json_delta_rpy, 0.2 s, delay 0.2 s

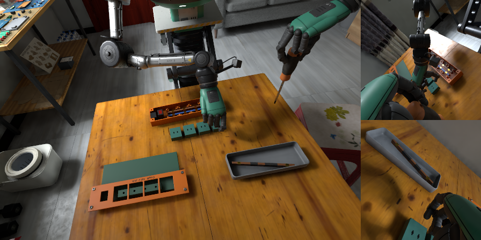R 453 21 711, 0 1 -100, 100 4 0, 32, tips 16 14 109, 16 79 109, 6 43 75, -10 40 66, -22 39 60. L 440 224 928, 4 -4 -100, 12 99 -3, 24, tips 14 -27 124, 23 -65 125, 6 -67 126, -10 -43 56, -21 -38 54. Base. Camera 856 -111 1237, -64 1 -77, 13 99 -10

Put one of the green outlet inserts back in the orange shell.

{"right": {"position": {"x": 0.4, "y": -0.1, "z": -6.0}, "grip": 0.34}, "left": {"grip": 0.10}}
